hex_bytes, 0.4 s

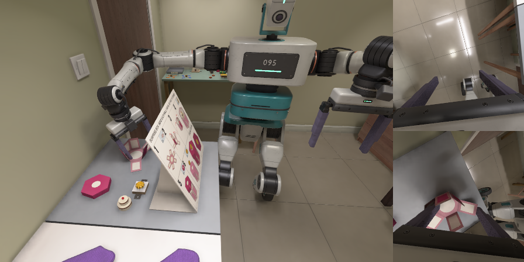R -239 483 621, 19 96 18, 67 -26 69, 113. L 418 341 438, 0 100 0, -98 0 22, 128. Base. Camera 512, -1 55 84, 100 1 0

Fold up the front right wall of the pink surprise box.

7FA7DD7C371A8147FC257800800800800800800000800800800
